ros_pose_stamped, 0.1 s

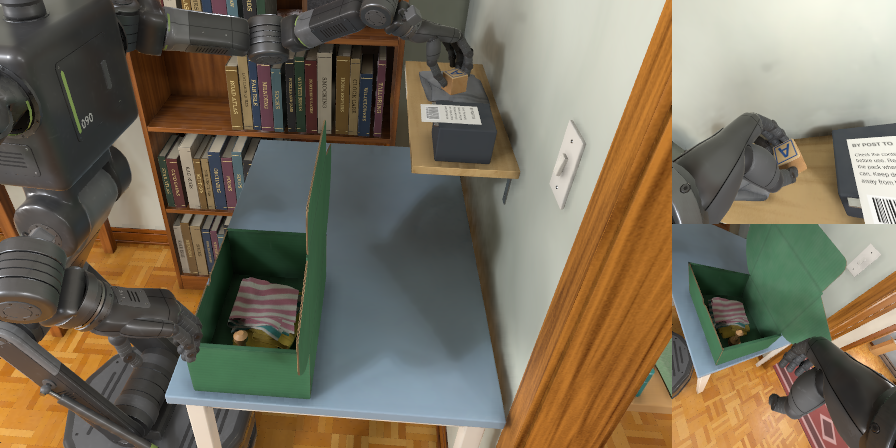R 316 -379 1035, 0 0 -100, 77 64 0, 44, tips 15 17 124, 21 76 125, 4 76 125, -13 77 121, -28 79 110. L 703 321 1161, 38 -8 -92, -82 -49 -30, 37, tips 15 -22 124, 21 -74 125, 4 -74 125, -12 -70 122, -28 -71 110. Base. Camera 616 -801 1623, -11 78 -62, 99 15 1
right_pose: {position: {x: 0.3160, y: -0.3790, z: 1.0347}, orientation: {x: -0.424, y: -0.906, z: 0.000, w: 0.000}}
right_gripper: {position: 0.0438}
right_thumb: {thumb_x: 0.0149, thumb_y: 0.0174, thumb_z: 0.1241}
right_index: {index_x: 0.0210, index_y: 0.0759, index_z: 0.1251}
right_middle: {middle_x: 0.0038, middle_y: 0.0764, middle_z: 0.1253}
right_ring: {ring_x: -0.0128, ring_y: 0.0765, ring_z: 0.1214}
right_little: {little_x: -0.0279, little_y: 0.0788, little_z: 0.1097}
left_pose: {position: {x: 0.7032, y: 0.3211, z: 1.1606}, orientation: {x: -0.843, y: 0.501, z: -0.186, w: 0.065}}
left_gripper: {position: 0.0368}
left_thumb: {thumb_x: 0.0152, thumb_y: -0.0223, thumb_z: 0.1243}
left_index: {index_x: 0.0214, index_y: -0.0743, index_z: 0.1253}
left_middle: {middle_x: 0.0039, middle_y: -0.0739, middle_z: 0.1247}
left_ring: {ring_x: -0.0124, ring_y: -0.0695, ring_z: 0.1219}
left_little: {little_x: -0.0276, little_y: -0.0708, little_z: 0.1096}
base: {forward: 0.0000, left: 0.0000, turn_left: 0.000}

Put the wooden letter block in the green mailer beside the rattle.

right_pose: {position: {x: 0.3160, y: -0.3789, z: 1.0346}, orientation: {x: -0.424, y: -0.906, z: 0.000, w: 0.000}}
right_gripper: {position: 0.0437}
right_thumb: {thumb_x: 0.0151, thumb_y: 0.0171, thumb_z: 0.1241}
right_middle: {middle_x: 0.0038, middle_y: 0.0759, middle_z: 0.1246}
right_ring: {ring_x: -0.0128, ring_y: 0.0767, ring_z: 0.1214}
right_little: {little_x: -0.0278, little_y: 0.0789, little_z: 0.1097}
left_pose: {position: {x: 0.6733, y: 0.3217, z: 1.1629}, orientation: {x: -0.832, y: 0.521, z: -0.180, w: 0.060}}
left_gripper: {position: 0.0221}
left_thumb: {thumb_x: 0.0166, thumb_y: -0.0354, thumb_z: 0.1216}
left_index: {index_x: 0.0207, index_y: -0.0657, index_z: 0.1243}
left_middle: {middle_x: 0.0039, middle_y: -0.0715, middle_z: 0.1248}
left_ring: {ring_x: -0.0124, ring_y: -0.0695, ring_z: 0.1220}
left_little: {little_x: -0.0276, little_y: -0.0713, little_z: 0.1096}
base: {forward: 0.0001, left: -0.0001, turn_left: 0.000}
